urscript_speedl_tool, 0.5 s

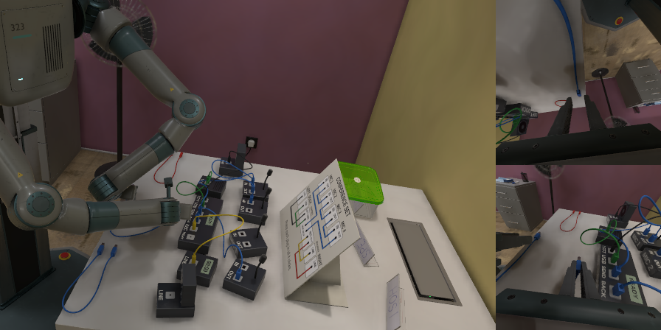R -120 894 1160, -2 57 82, 100 1 2, 11. L -295 894 1228, 5 57 82, -100 0 6, 30. Base. Camera 949, 8 51 86, 99 -15 0

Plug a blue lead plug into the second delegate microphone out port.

speedl(in_tool([0.000, 0.000, 0.000, 0.00, 0.00, 0.00]), a=5) # right
rq_move(255) # right
speedl(in_tool([-0.021, -0.001, 0.037, -0.03, 0.00, -0.02]), a=5) # left
rq_move(214) # left
set_base([0.000, 0.000, 0.000])
